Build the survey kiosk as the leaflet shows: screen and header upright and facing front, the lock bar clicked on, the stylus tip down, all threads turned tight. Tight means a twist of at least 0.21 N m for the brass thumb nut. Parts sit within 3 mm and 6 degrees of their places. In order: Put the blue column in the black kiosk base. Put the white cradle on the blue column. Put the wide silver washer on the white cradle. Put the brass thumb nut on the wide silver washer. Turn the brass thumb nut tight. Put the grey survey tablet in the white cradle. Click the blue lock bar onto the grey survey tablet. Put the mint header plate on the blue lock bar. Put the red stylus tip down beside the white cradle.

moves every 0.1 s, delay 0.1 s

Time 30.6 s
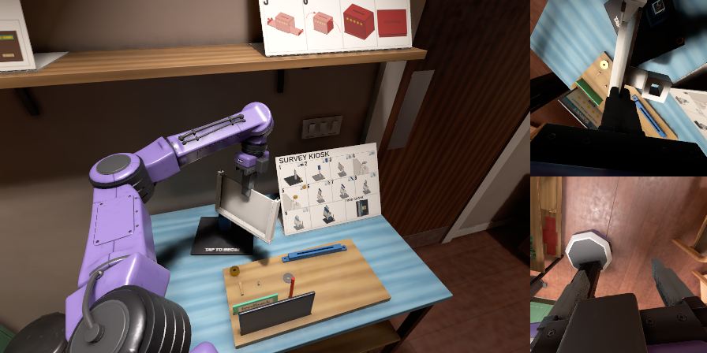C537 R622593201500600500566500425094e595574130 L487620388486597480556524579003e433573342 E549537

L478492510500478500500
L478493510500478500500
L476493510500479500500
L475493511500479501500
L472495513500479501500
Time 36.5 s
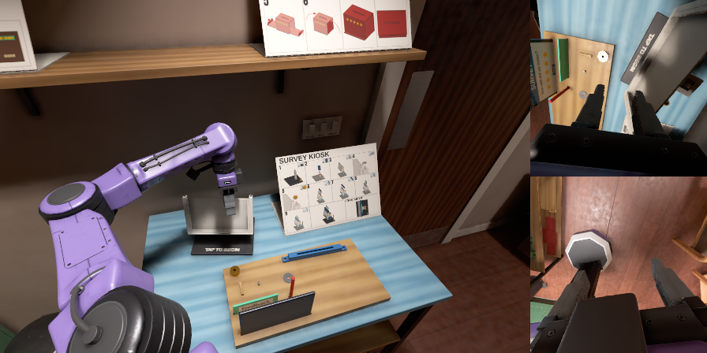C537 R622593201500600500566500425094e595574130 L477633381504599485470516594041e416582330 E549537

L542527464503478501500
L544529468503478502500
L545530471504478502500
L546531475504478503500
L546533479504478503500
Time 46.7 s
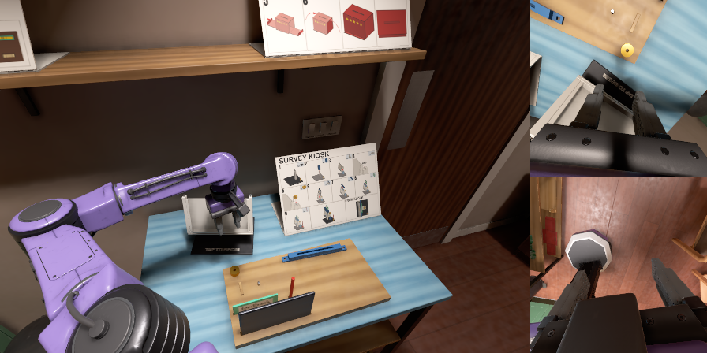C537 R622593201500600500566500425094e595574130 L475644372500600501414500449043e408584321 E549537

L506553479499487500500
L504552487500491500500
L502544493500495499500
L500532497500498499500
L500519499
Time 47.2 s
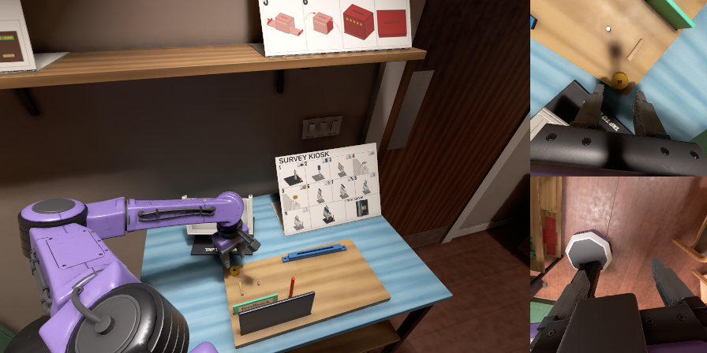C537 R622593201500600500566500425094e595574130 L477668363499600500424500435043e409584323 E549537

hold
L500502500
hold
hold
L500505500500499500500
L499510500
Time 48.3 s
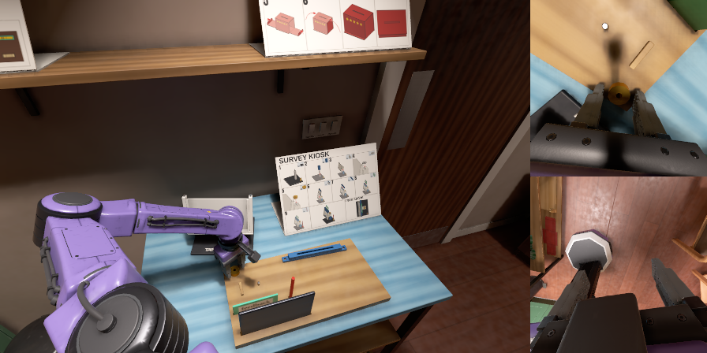C537 R622593201500600500566500425094e595574130 L477679363500600500426500433043e413584327 E549537

hold
hold
L500500500500500500460
L500500500500500500460
L500500500500500500470
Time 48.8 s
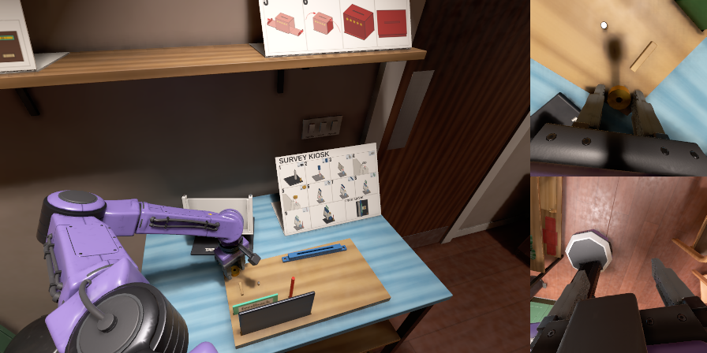C537 R622593201500600500566500425094e595574130 L477681363500600500426500433030e414584328 E549537

hold
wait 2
L500492500
L500482500
L500466501500497500500
L499453502500494500500
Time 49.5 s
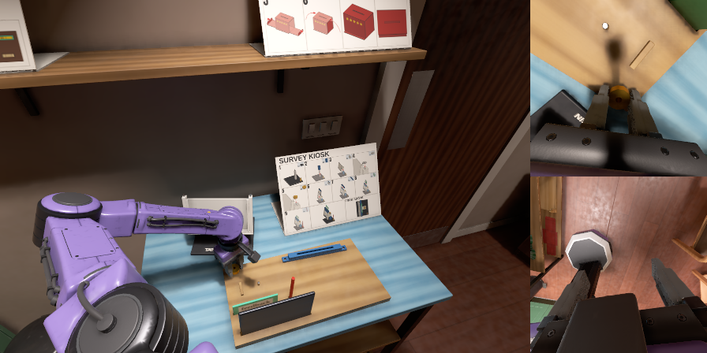C537 R622593201500600500566500425094e595574130 L477677363500600500426500433030e412584326 E549537

L499443505500491500500
L498439508500489500500
L496438515500488501500
L495439521499487501500
L493443529499487501500
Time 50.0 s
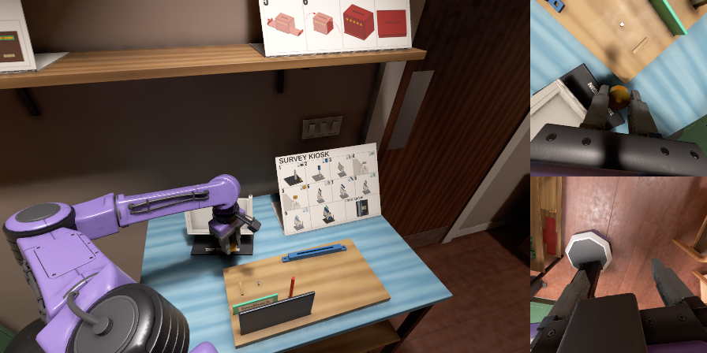C537 R622593201500600500566500425094e595574130 L476651367500600501437501422030e407584320 E549537

L491448537499487500500
L488457545500487500500
L486465552500487500500
L485474557500487501500
L484481560501487500500
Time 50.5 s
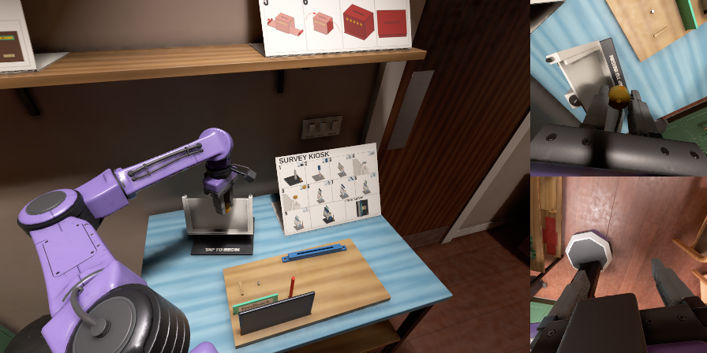C537 R622593201500600500566500425094e595574130 L471630386500600499455499411030e411582325 E549537

L484492562501487500500
L484504559501488500500
L487521547501490501500
L490533532502493501500
L495533517
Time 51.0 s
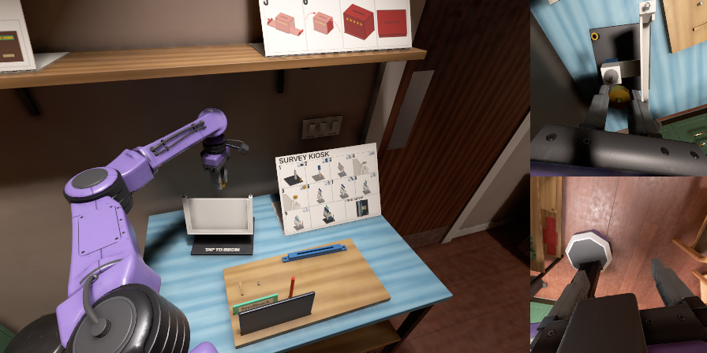C537 R622593201500600500566500425094e595574130 L464631411500600498472498404030e424578336 E549537

L497526506
L499514501
hold
hold
hold
L501505500
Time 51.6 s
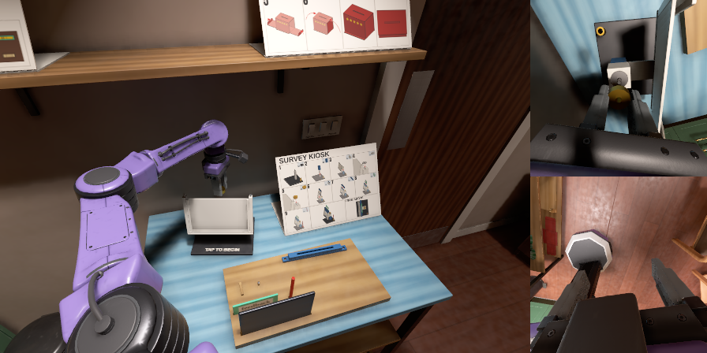C537 R622593201500600500566500425094e595574130 L463640414500600500474500403030e427578338 E549537

L500510500
L499517499
L499521499
L499521499
L500516500
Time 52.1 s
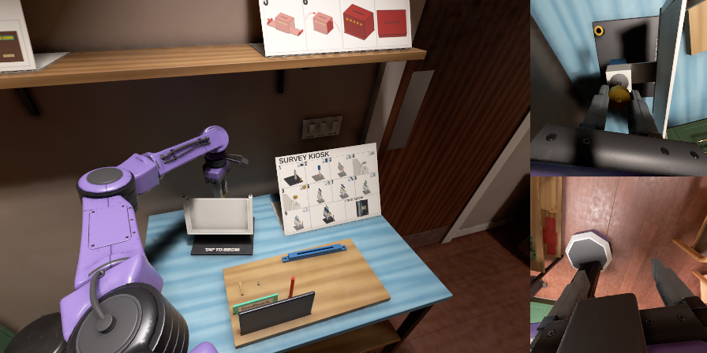C537 R622593201500600500566500425094e595574130 L463645414500600500474500403030e427579339 E549537

L499512500
L500509500
L500508500
L500508500
hold
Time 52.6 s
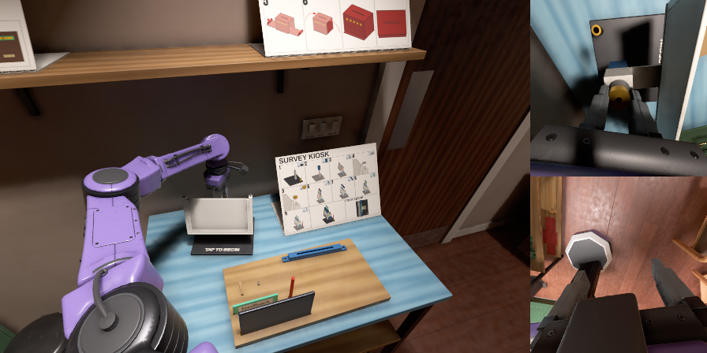C537 R622593202500600500566500425094e595574131 L463652414500600500474500403030e428579339 E549537

hold
hold
L500501500500523500500
L500502500500545500500
L500502500500560500500
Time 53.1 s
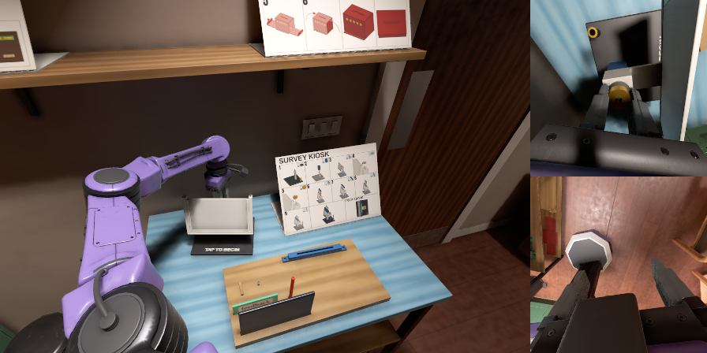C537 R622593201500600500566500425094e595574130 L463652414500600500459500409030e428579339 E549537

L499502500500564500500
L499502500500565500500
L499501500500565500500
L499501500500564500500
L499501500500564500500
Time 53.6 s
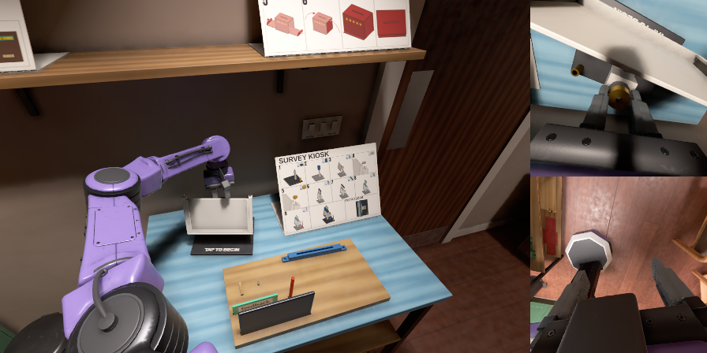C537 R622593201500600500566500425094e595574130 L463652414500600500401500486030e428579339 E549537

L499501500500564500500
L498502500500565500500
L498502500500565500500
L498502500500564500500
L498502500500564500500
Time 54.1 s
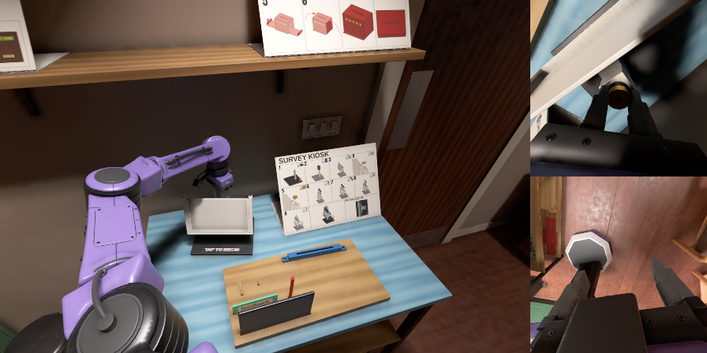C537 R622593202500600500566500425094e595574131 L463653414500600500437500578030e428579340 E549537

L497502500500564500500
L497502500500564500500
L497502501500564500500
L497502501500565500500e501503500
L497501501500565500500
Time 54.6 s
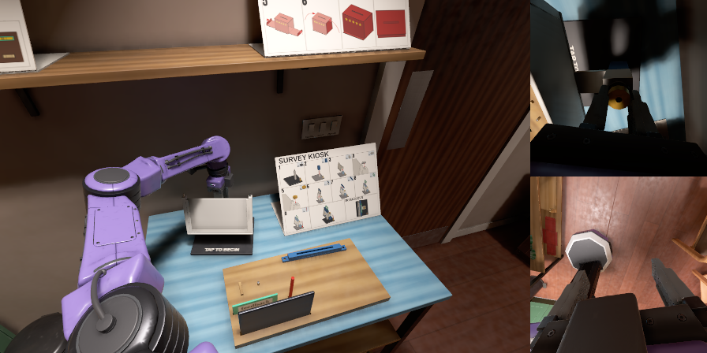C537 R622593202500600500566500425094e595574131 L463653414500600500533500594030e428579340 E549537

L497501501500564500500
L497501502500564500500
L497501502500564500500
L498502502500564500500
L498502502500564500500
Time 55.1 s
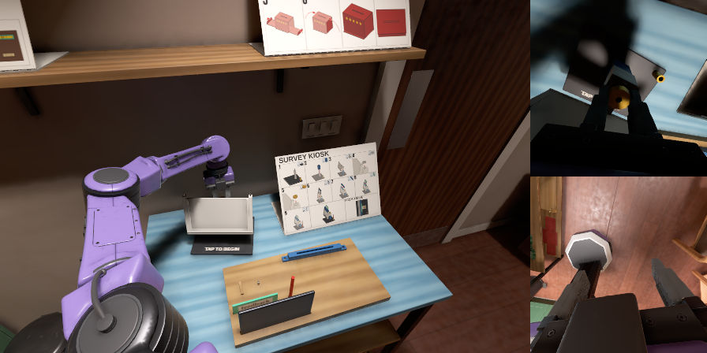C537 R622593202500600500566500425094e595574131 L463652414500600500598500521030e428579340 E549537

L498502502500563500500
L498501502500556500500
L498501502500547500500
L499501502500533500500
L499502502500521500512
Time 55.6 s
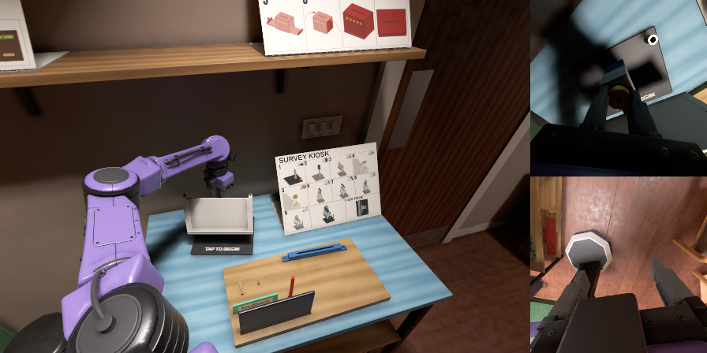C537 R622593202500600500566500425094e595574131 L463652414500600500578500437030e428579340 E549537

hold
L500501501500504500500
hold
L500499499500496500500
L500499499500477500500
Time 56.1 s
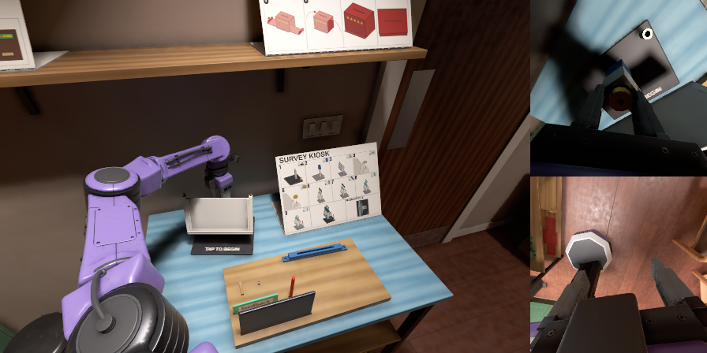C537 R622592201500600500566500425094e596574130 L463653414500600500569500428042e428579339 E549537

L500500500500456500500
L500500500500442500500
L500500500500438500500
L500500500500437500500
L500500500500437500500
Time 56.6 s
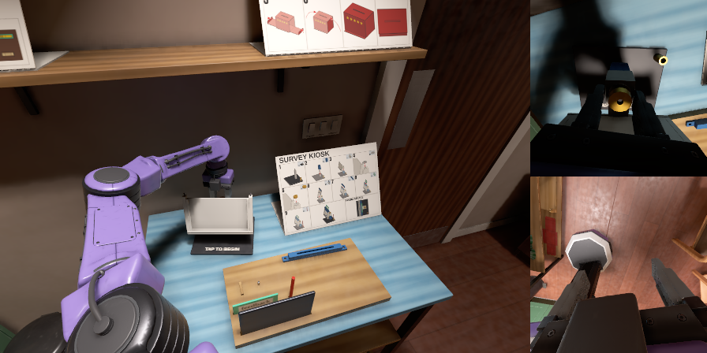C537 R622592201500600500566500425094e596574130 L463652414500600500600500495042e428579339 E549537

Re500499500 L500500500500437501500e500503500
L500500500500437501500
L500500500500436500500
L500499500500436500500
L500500500500437500500
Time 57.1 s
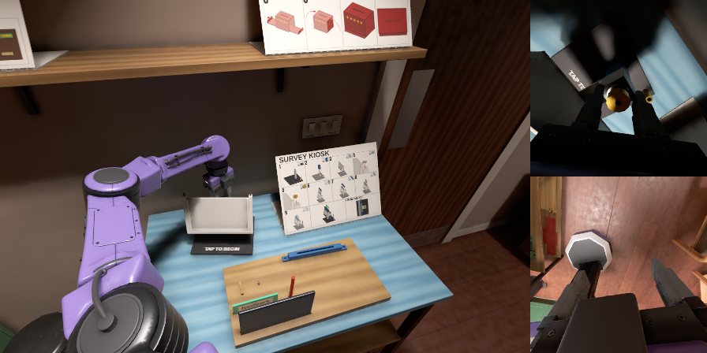C537 R622592201500600500566500425094e595573130 L463652414500600500557500583042e428579339 E549537

L500500500500437500500
L500500500500437500500
L500500499500437500500
L500500499500437500500
L500500500500437500500
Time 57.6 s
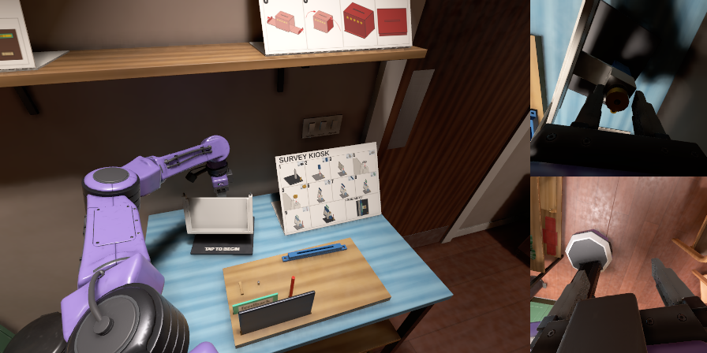C537 R622592201500600500566500425094e595573130 L463652414500600500460500592042e428579339 E549537

L500500500500436500500
L500499500499436500500
L500500500500437500500
L500500500500437500500
L500500500500437500500
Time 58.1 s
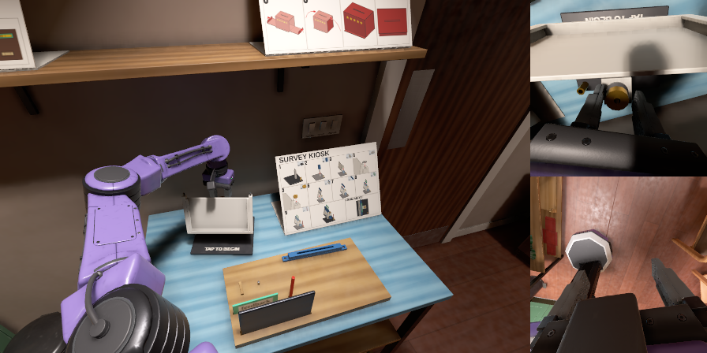C537 R622592201500600500566500425094e595573130 L463652414500600500401500514042e428578339 E549537

L500500499500437500500
L500499500500437500500
L500500500500438500500
Re500499500 L500500500500444500500e499503499
L500500500500454500500
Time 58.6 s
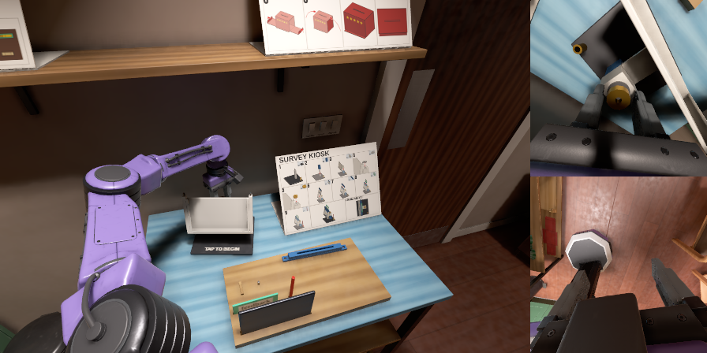C537 R622592201500600500566500425094e595573130 L463652414500600500435500424042e429578339 E549537

L499500500500468500500
L500499500500480500460
L500500500500490500460
L500500500500495500467
hold
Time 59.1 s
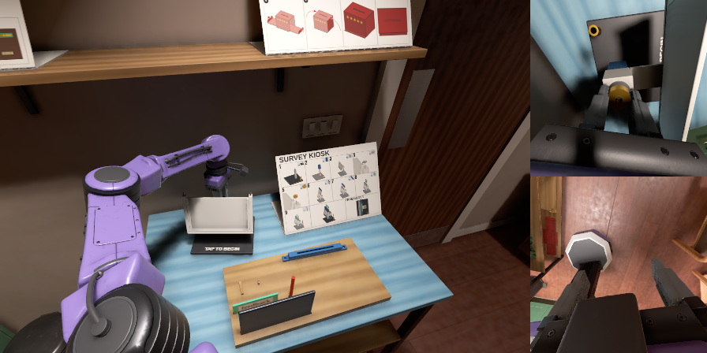C537 R622592201500600500566500425094e595573130 L462652414500600500471500404031e428579339 E549537

hold
hold
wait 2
L501500500500522500500
L501500500500545500500
L501500500500560500500
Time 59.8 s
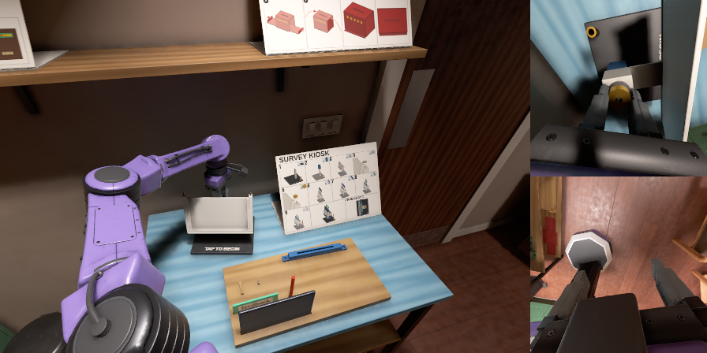C537 R622592201500600500566500425094e595573130 L462652414500600500458500409030e428578339 E549537

L500500500500563499500
L500500499500564499500
L500500499500564500500
L500500499500564500500
L499500498500563499500
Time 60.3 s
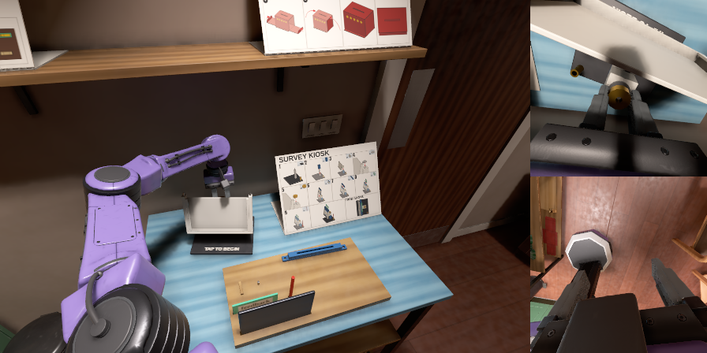C537 R622592201500600500566500425094e595573130 L463652414500600500401500488030e428578339 E549537

L499500498500563499500
L498500498500564500500
L498500499499564500500
L497500499499564500500
L497500499500563500500
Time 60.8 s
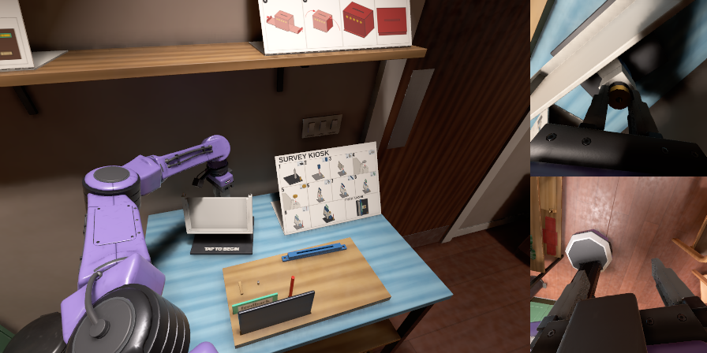C537 R622592201500600500566500425094e595573130 L463652414500600500438500578030e428578339 E549537

L497500500500563500500
L496500500500563500500
L496500500500564501500
L496500501500564501500
L496500501500564501500
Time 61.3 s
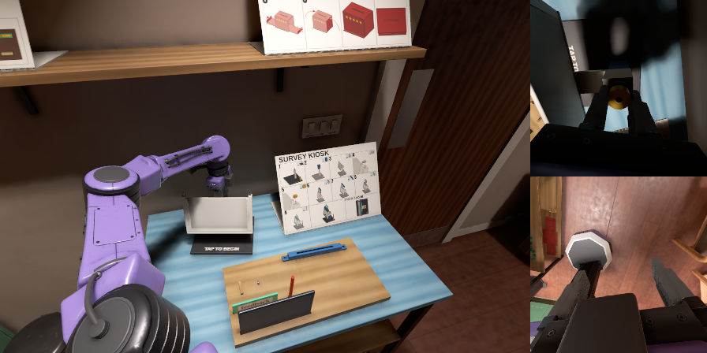C537 R622592201500600500566500425094e595573131 L463652413501600500535500594030e428578339 E549537

L496500502500563501500
L496500502501563500500
L497500503501563500500
L497500503501563500500
L497500503501564500500
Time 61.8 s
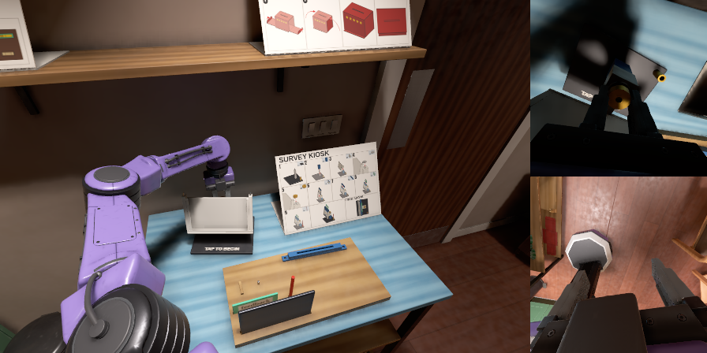C537 R622592202500600500566500425094e595573131 L463652413500600499598500520030e428578340 E549537

L498500503501562500500
L498500503501556500500e499503499
L499500503501546500500
L499500503501532500500
L499500503500520500512
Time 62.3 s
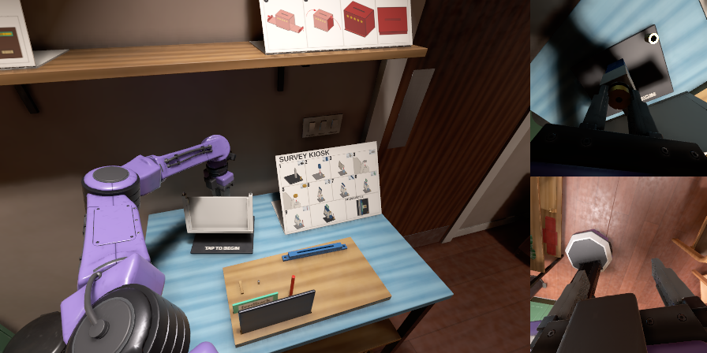C537 R622591201500600500566500425094e595573131 L463652413500600500578500437030e428578340 E549537

hold
hold
L500500500
L500499499501496500500
L500499499501477500500
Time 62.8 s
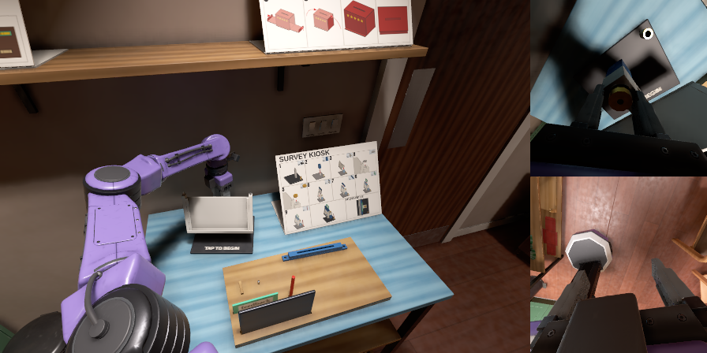C537 R622591201500600500566500425094e596573131 L463652414500600499570500428042e429578339 E549537

L500500500500455500500
L500500500500441500500
L500500500500437500500
L500500500500436500500
L500500500500435500500
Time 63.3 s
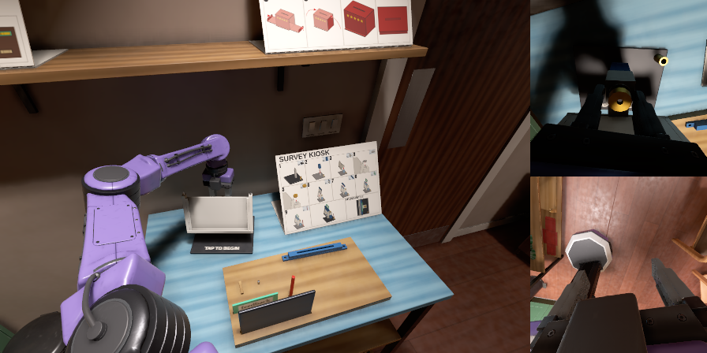C537 R622591201500600500566500425094e596573131 L462652413500600500600500496042e428578339 E549537

L500499500500435500500
L500500500500435500500
L500500500500435500500
L500500500500436501500
L500500500500436501500
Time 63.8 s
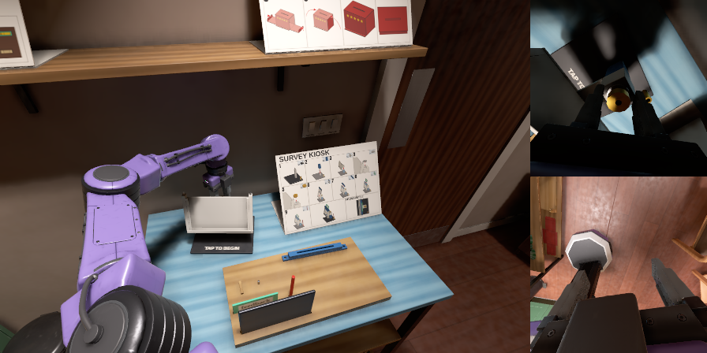C537 R622591201500600500566500425094e596573131 L462652414500600500553500585042e428578339 E549537

Re500499500 L500500500500436500500e500503500
L500500499500435500500
L499500499500435500500
L500499500500435500500
L500500500500435500500
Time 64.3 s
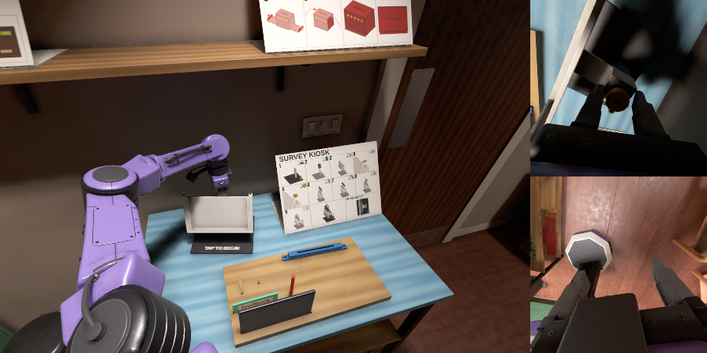C537 R622591201500600500566500425094e596573131 L462651414500600500454500589042e428578339 E549537

L501500500500436500500
L501500500500436500500
L500500500500436500500
L499500500500435500500
L500499500500435500500
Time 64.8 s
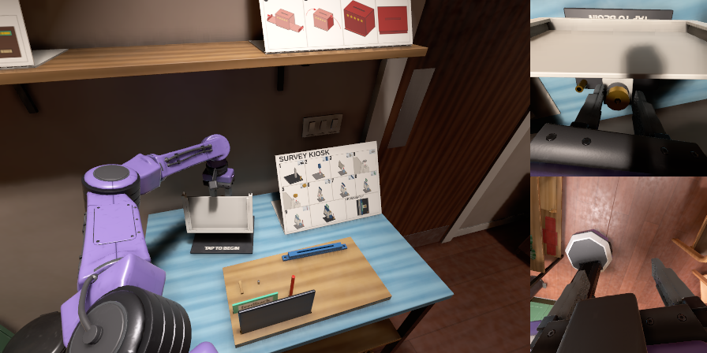C537 R622591201500600500566500425094e595573131 L463651414500600500400500506042e428578339 E549537

L500500500500435500500
L500500500500435500500
L500500499500436500500
L500499500500436500500
L500500500500437500500
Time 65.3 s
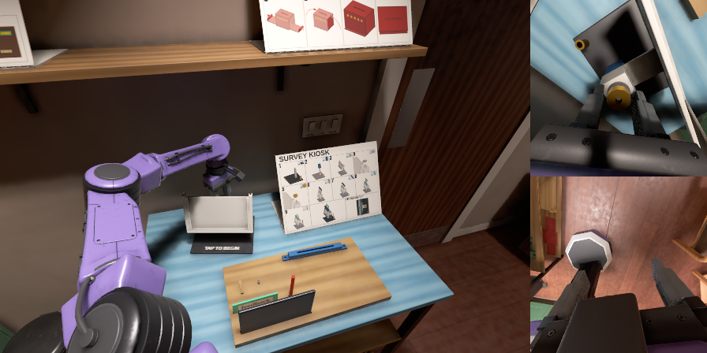C537 R622591201500600500566500425094e595573131 L463651414500600500444500417042e429577339 E549537

L500500500500443500500
L500500500500453500500
L500500500500467500500
Re501500500 L500500500501480500460e498504499
L500499500501490500460
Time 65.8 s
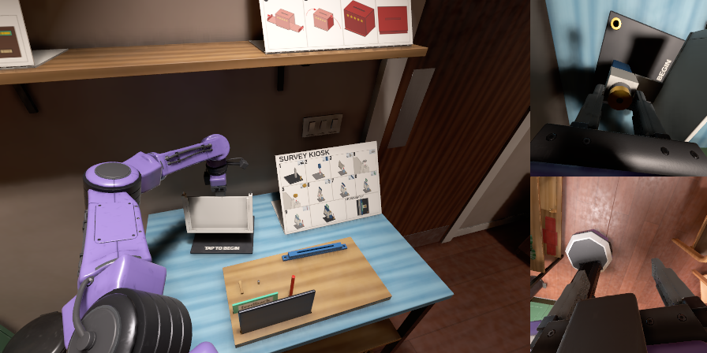C537 R622591201500600500566500425094e595573131 L463651414500600499517499401042e429576340 E549537

L499500499500495500460
L499500501
hold
hold
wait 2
L499500501500523500500
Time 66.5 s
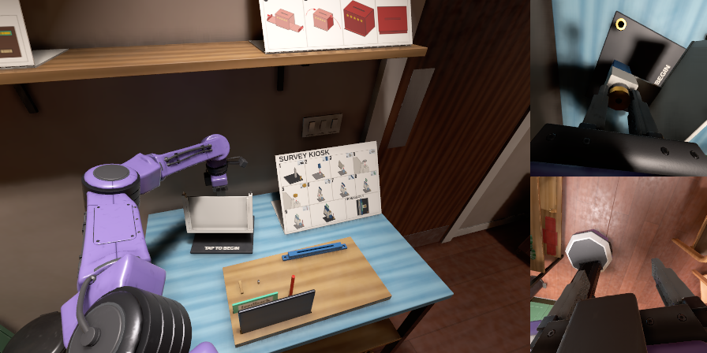C537 R622591201500600500566500425094e595573131 L463651414500600500524500403031e428577340 E549537

L499500501500546500500
L499500501500562500500
L499500501500566500500
L499500501500566500500
L499500500500566500500
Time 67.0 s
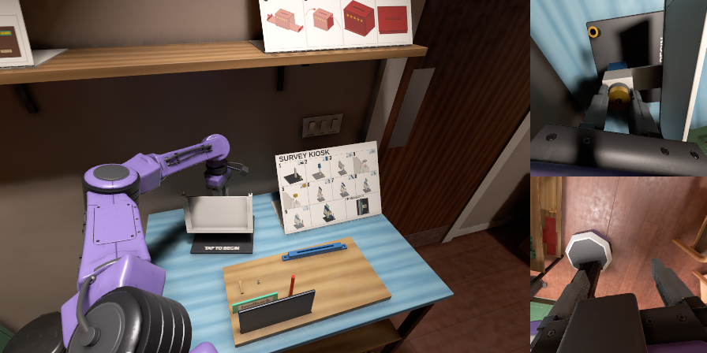C537 R622591201500600500566500425094e595573131 L463651414500600500459500409031e428577339 E549537

L499500500500566500500
L499500500500566500500
L499500500500565500500
L499500500500565500500
L498500500500565500500
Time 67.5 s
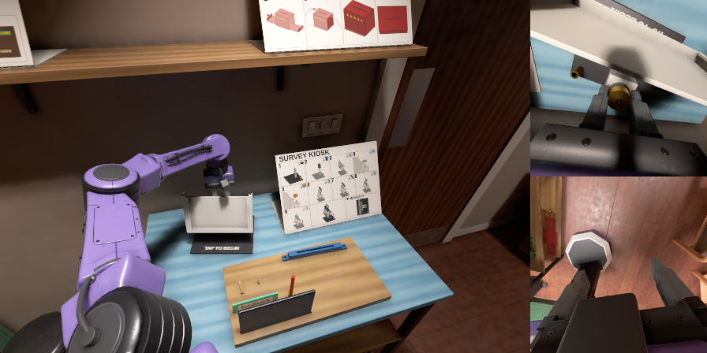C537 R622591201500600500566500425094e595573131 L463651414500600500401500490031e428577339 E549537

L498500500500565500500
L498500500500565500500
L498500500500565500500
L498500500500565500500
L498500500500565500500
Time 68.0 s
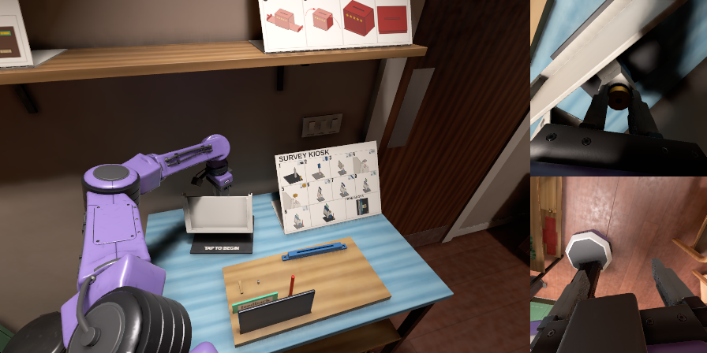C537 R622591201500600500566500425094e595573131 L463651414500600500441500581031e428577339 E549537

L498500500500565500500
L498500501500565500500
L498500501500565500500
L498500501500564500500
L498500501500564500500
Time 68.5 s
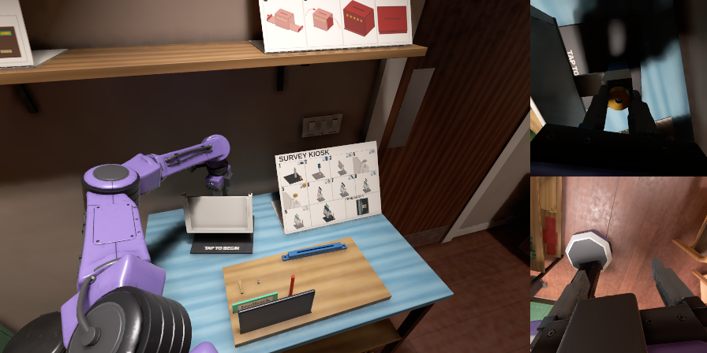C537 R622591201500600500566500425094e595573131 L463651414500600500541500591031e428577340 E549537

L498500501500565500500
L498500501500565500500
L498500501500565500500
L498500502500565500500e500503500
Re500500500 L498500502500563500500
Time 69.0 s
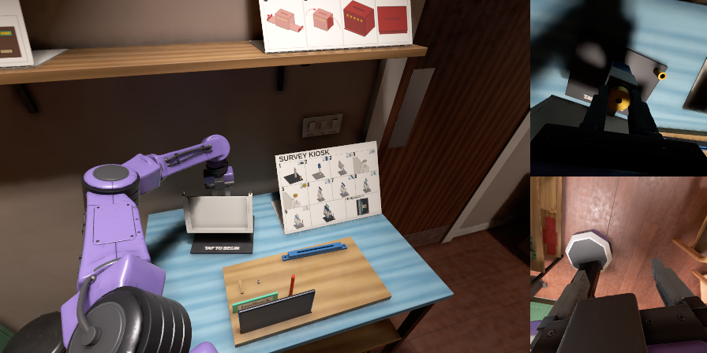C537 R622591201500600500566500425094e595573131 L463651413500600500599500511031e428577339 E549537

L498500502500557500500
L498500502500547500500
L498500501500533500500
L499500501500520500511
L499500501500510500500
